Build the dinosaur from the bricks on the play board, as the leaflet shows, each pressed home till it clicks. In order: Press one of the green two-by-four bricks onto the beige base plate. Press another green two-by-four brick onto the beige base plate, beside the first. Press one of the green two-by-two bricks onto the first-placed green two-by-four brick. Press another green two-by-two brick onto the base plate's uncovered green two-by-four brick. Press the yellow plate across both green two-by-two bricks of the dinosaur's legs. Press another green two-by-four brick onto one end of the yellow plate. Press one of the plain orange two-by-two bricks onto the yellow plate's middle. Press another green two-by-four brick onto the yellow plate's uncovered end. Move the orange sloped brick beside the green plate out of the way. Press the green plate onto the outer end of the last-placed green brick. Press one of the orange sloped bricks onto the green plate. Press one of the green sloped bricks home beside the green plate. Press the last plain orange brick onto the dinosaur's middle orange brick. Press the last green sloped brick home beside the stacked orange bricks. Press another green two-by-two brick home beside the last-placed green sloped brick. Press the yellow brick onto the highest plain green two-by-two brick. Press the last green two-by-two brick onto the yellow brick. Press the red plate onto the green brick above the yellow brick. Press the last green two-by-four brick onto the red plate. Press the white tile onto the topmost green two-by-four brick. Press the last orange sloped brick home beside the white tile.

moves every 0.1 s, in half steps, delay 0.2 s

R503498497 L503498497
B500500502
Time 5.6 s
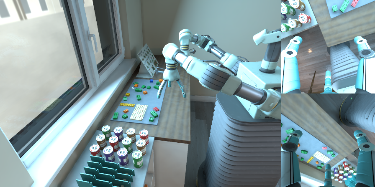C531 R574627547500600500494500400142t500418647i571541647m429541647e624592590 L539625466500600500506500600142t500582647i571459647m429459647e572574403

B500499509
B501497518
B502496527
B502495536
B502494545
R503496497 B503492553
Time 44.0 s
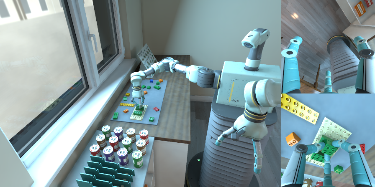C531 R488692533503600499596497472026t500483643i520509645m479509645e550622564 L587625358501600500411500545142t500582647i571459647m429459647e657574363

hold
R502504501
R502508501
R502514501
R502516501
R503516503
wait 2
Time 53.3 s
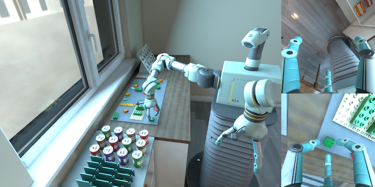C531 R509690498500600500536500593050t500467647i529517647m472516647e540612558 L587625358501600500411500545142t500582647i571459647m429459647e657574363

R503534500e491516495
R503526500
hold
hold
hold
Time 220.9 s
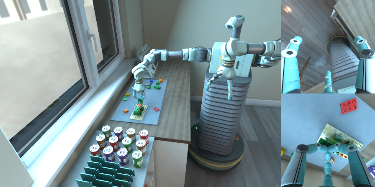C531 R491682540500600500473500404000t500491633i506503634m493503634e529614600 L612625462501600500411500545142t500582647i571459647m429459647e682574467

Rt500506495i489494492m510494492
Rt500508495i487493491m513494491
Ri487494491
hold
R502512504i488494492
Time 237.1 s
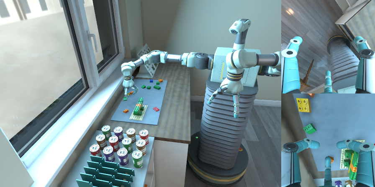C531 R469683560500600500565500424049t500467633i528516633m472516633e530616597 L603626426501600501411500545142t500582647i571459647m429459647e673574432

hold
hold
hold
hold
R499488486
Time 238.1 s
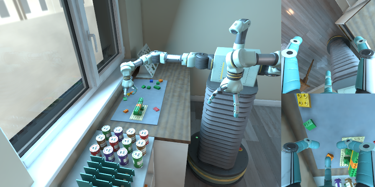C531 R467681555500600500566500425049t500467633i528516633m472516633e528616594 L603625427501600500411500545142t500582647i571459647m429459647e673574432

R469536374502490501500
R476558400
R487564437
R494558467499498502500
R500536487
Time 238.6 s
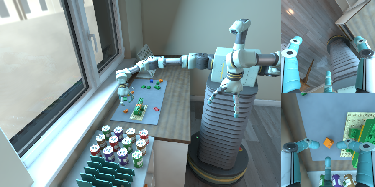C531 R461686532500600500571500429049t500467633i528516633m472516633e521619571 L603626427501600500411500545142t500582647i571459647m429459647e673574432

R503518497
hold
hold
hold
hold
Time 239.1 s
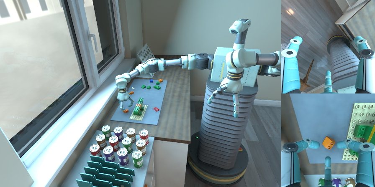C531 R460693529500600500571500430049t500467633i528516633m472516633e520622566 L603625427501600500411500545142t500582647i571459647m429459647e673574432

hold
R503510503500498500500
R503524503
R503538503
R502544501
R502538501
R503528500
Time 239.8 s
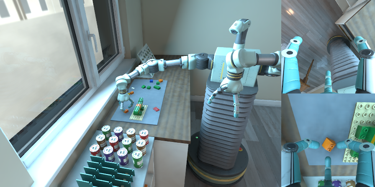C531 R460696529500600500572500430049t500467633i528516633m472516633e520624565 L603625427501600500411500545142t500582647i571459647m429459647e673574432

R504514501
hold
R504500501
Rt500504500i496498500m504498500
Rt500512500i490494500m510494500
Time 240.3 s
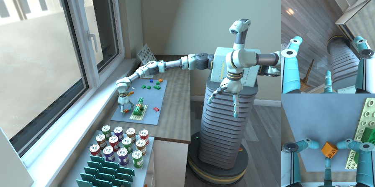C531 R460702529500600500572500430049t500467633i528516633m472516633e520626563 L603625427501600500411500545142t500582647i571459647m429459647e673574432

Ri489494500m511494500
Ri493496500m507497500
Rt500504499i500501499m500501499
Rt500499499i496499498m504499498
Rt500502497i491496495m509496495
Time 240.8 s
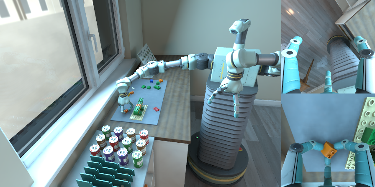C531 R460702529500600500572500430031t500479633i522512634m478511634e520626563 L603625427501600500411500545142t500582647i571459647m429459647e673574432

Rt500505496i486493492m514493492
Rt500508495i484492490m516492490
hold
Rm516494491
hold
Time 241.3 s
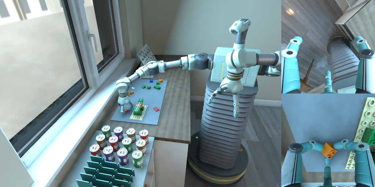C531 R460702529500600500572500430031t500479632i522511633m478510633e520627563 L603625427501600500411500545142t500582647i571459647m429459647e673574432

Ri483493490
Rt500507496m516495491
hold
R506494502
R510482503500506500500
R519462508500514500500
R542428519500536500500
R567398532500558500500
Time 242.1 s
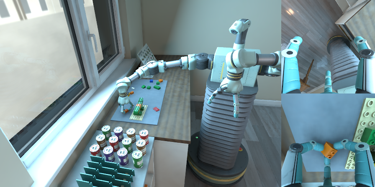C531 R460701529500600500571500430030t500480632i523511633m479509633e520626563 L603625427501600500411500545142t500582647i571459647m429459647e673574432

R595378544498584499500
R616374554498604499500
R627398560498616499500
R627428560500618497500
R610462551498602496500
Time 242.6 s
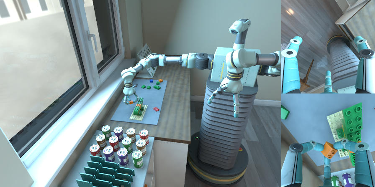C531 R474683536500600499534499406030t500480632i523511633m479509633e524618583 L603625427501600500411500545142t500582647i571459647m429459647e673574432

R589488539499580494500i483494490m516496491e535494568
R559508525498552496500
R534522515500530497500
R515520507
hold
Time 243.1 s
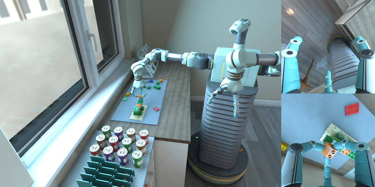C531 R491678544500600498478498402030t500480632i523511633m479510633e532614601 L603626427501600500411500545142t500582647i571459647m429459647e673574432

hold
hold
hold
Ri482494490m517497491
hold
hold
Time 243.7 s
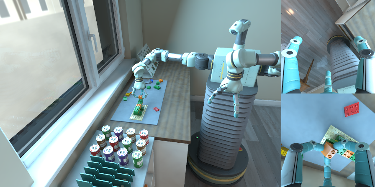C531 R492680544501600498474499403030t500480632i523511633m479510633e533615603 L603625427501600500411500545142t500582647i571459647m429459647e673574432

R504498501
R506500499
R506502499
R504504501
R503508500
R503508500
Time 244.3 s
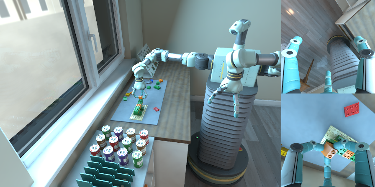C531 R492681544501600498474499403030t500480632i523511634m479510633e533615603 L603625427501600500411500545142t500582647i571459647m429459647e673574432

R503506500
hold
hold
hold
hold
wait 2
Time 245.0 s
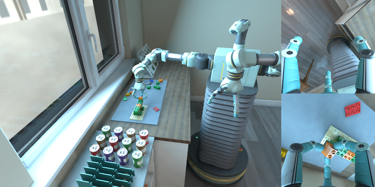C531 R492682544501600498474499403030t500480631i523511633m479510633e533615602 L603625427501600500411500545142t500582647i571459647m429459647e673574432

Rt500503498i490497495m509498496
Rt500500501i499500500m501500500
Rt500498500i501501500m499501500
Rt500497500i503502500m497502500
Rt500496500i504502500m497502500
Rt500492501i506504500m494504500
Rt500493501i503503500m496504500
Ri501502499m498503499
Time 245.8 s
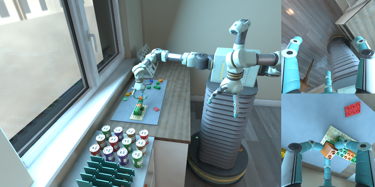C531 R492683544501600498474499403037t500476632i526513634m476512633e533615602 L603625427501600500411500545142t500582647i571459647m429459647e673574432

Rt500497500i499501499
R502492501
R502482501
R502470501
R503462500
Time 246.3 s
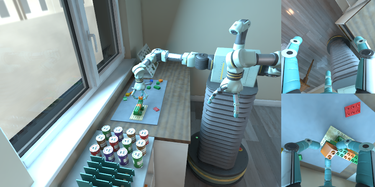C531 R492682544501600498474499403046t500469632i527516633m473515632e533615602 L603625427501600500411500545142t500582647i571459647m429459647e673574432

R504458501
R504468501
hold
hold
R502494501
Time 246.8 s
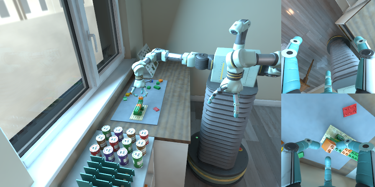C531 R492676544501600498474499403047t500469632i527516633m473515632e533614603 L603625427501600500411500545142t500582647i571459647m429459647e673574432

hold
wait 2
R503496500502500501500t500503500i496498500m504498500
R503496500503500503500t500504500
Rt500503500i495497500m504498500
R503496500503500503500t500506500i496497500m504498500
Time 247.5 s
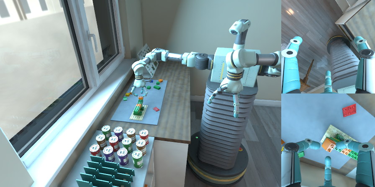C531 R492676544501600499474499403043t500470632i525515633m474514632e533614603 L603625427501600500411500545142t500582647i571459647m429459647e673574432

Ri496497500m504498500
R503496500i495497500m504498500
R501496498t500503500i495498500m504498500
Rt500503500i495498500m504498500
R503496497t500503500i495497500m504498500
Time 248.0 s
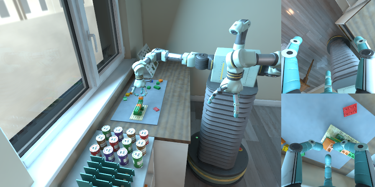C531 R492676544500600500474500403029t500477632i519510633m480511632e533614602 L603625427501600500411500545142t500582647i571459647m429459647e673574432

Rt500503500i495497500m504498500
Rt500504500i495497500m504498500
R503494500t500504500i495497500m504498500
Rt500504500i495497500m504497500
R501496498t500504500i495497499m504497500
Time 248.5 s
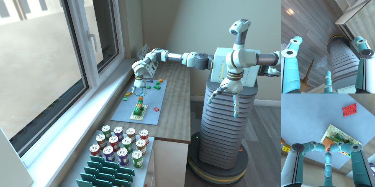C531 R492676544500600500474500403016t500482633i512507633m486508632e532614602 L603625427501600500411500545142t500582647i571459647m429459647e673574432

R503500500t500504500i495497499m504497500
R503506500t500505500i496497500m504498500
R503510500t500505500m504498500
R502514501t500505500i498499500m505498500
R502516501t500505499m505497499
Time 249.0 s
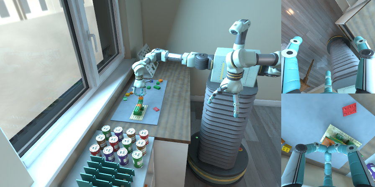C531 R492676543500600500474500403002t500489633i505503633m491505633e532614602 L603625427501600500411500545142t500582647i571459647m429459647e673574432

R503516503t500501499i497499498m502499498
R503522503t500503498i495497497m504498497
R503524503i495497497
Rt500503498
hold
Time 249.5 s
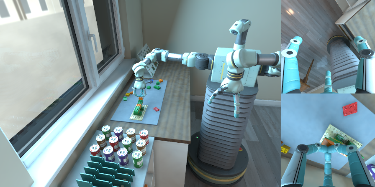C531 R492678543499600500474500403000t500491633i505502632m492503632e532614601 L603625427500600500411500545142t500582647i571459647m429459647e673574432

hold
R502518504i495499499
Rt500502499
Ri496500499
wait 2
R503508503t500502499
R503498503
R503486503
R503474503
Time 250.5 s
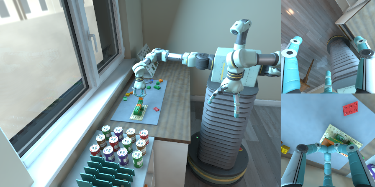C531 R492679543499600499474499403000t500491632i506502631m492503631e532614601 L603625427500600500411500545142t500582647i571459647m429459647e672574432

R503468503
R506464502
R507464501
R504468501
hold
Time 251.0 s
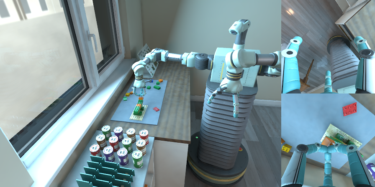C531 R492675543500600500474500403000t500491633i506502633m493504633e532614602 L602625427501600500411500545142t500582647i571459647m429459647e673574432

hold
hold
R503494500
hold
Ri496500498
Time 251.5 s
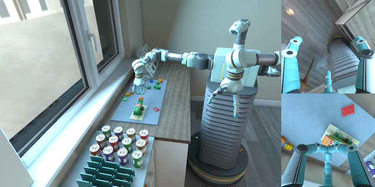C531 R492672543500600500474500403000t500491633i506502633m493504633e532613602 L603625427501600500411500545142t500582647i571459647m429459647e673574432

Rt500501499
Rt500493505i503504505m497502505
Rt500473515i526517517m476515516
Rt500451517i547529517m456526517
Rt500440508i558534507m451529510
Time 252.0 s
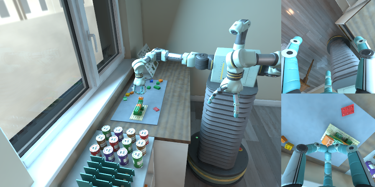C531 R492672543500600500474500403006t500486636i508505636m491505636e532613602 L603625427501600500411500545142t500582647i571459647m429459647e673574432

Rt500459499i538522498m463521499
Rt500477496i522512495m476514495
Rt500491497
Rt500495498i505502498
Rt500497499
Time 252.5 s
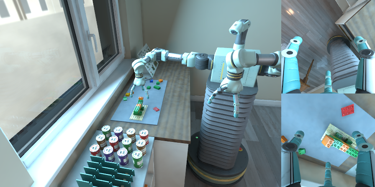C531 R492672543500600500474500403142t500420648i568540648m433539648e532613602 L603625427501600500411500545142t500582647i571459647m429459647e673574432

Rt500501500i499499499m500500499
R503490505500502500500t500514500i492495500m508495499
R502480510t500513500i490494500m510494499
R504464527500508500500t500510500i490494500m509495500
R506452549500512500500t500506500i491494500m510494500e517500527 Le494502501
